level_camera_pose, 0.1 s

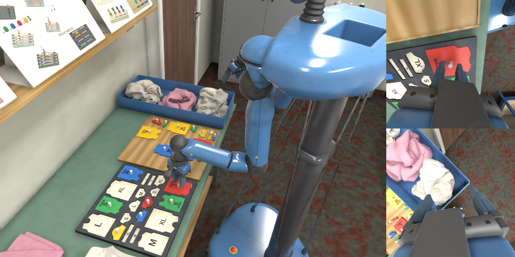R 238 878 1603, -26 91 34, 80 0 60, 94. L -38 1053 960, 0 100 0, 79 0 -62, 28. Base. Camera 1105, 2 62 79, 100 -2 0
R560719651474591534580500560094 L491763490500600500579500438028 B500500500

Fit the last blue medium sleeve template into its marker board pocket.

R560720651 L491761493500600500576500435028
